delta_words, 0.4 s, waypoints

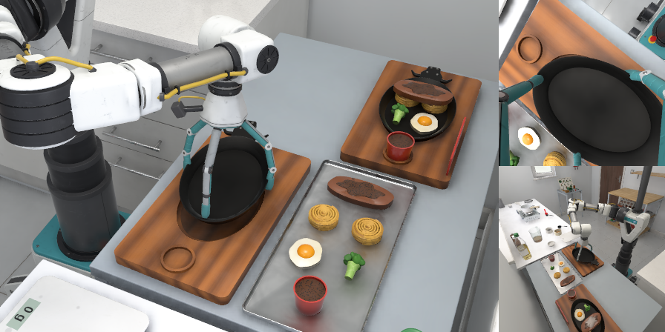R -53 857 893, -6 98 -21, 28 22 93, 163, tips 0 -83 199, 81 38 193, -83 38 193. Base. Camera 1763, 0 67 75, 100 0 0

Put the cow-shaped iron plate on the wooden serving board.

R left 10 up 3 near 19 tipaway 1 cw 10 close 15t500499499i456494504m543492505 B500500500
